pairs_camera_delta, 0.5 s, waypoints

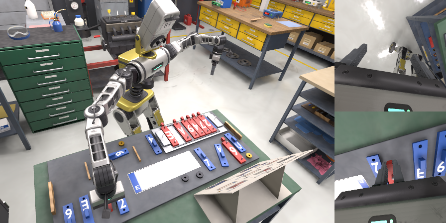R -216 365 787, -7 77 63, -90 23 -38, 14. L 326 -295 1463, -7 77 63, -32 58 -75, 110. Base. Camera 860, 7 -77 -63

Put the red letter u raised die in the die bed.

R: position x=+49 y=-99 z=+55 rotation rx=+2.5 ry=-20.9 rz=-17.5 grip=-14 | L: position x=+0 y=+0 z=+0 | base forward=+0 left=+0 turn_left=+0.0
